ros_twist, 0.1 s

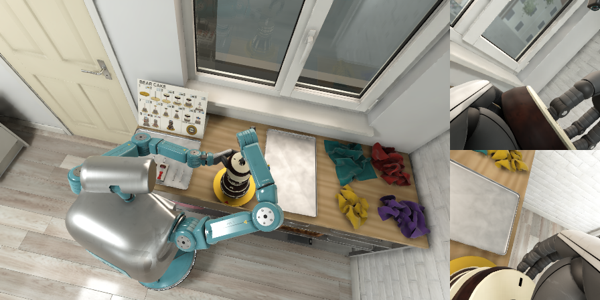R 447 -329 324, 6 33 -94, -18 -92 -34, 48, tips 15 15 124, 23 78 126, 6 79 125. L 454 -301 297, -19 -98 -7, -98 19 0, 38, tips 14 -11 124, 15 -83 125, 6 -44 72. Base. Camera -27 -366 1263, 47 15 -87, 42 -91 7

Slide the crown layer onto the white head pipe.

right_twist: {linear: {x: 0.003, y: -0.003, z: -0.036}, angular: {x: -0.14, y: 0.04, z: -0.10}}
right_gripper: {position: 0.048}
right_thumb: {thumb_x: 0.000, thumb_y: 0.000, thumb_z: 0.000}
right_index: {index_x: 0.000, index_y: 0.000, index_z: 0.000}
right_middle: {middle_x: 0.000, middle_y: 0.000, middle_z: 0.000}
left_twist: {linear: {x: 0.013, y: -0.003, z: -0.038}, angular: {x: -0.14, y: 0.05, z: -0.10}}
left_gripper: {position: 0.037}
left_thumb: {thumb_x: 0.000, thumb_y: 0.000, thumb_z: 0.000}
left_index: {index_x: 0.000, index_y: 0.000, index_z: 0.000}
left_middle: {middle_x: 0.000, middle_y: 0.000, middle_z: 0.000}
cmd_vel: {linear: {x: 0.000, y: 0.000}, angular: {z: 0.00}}
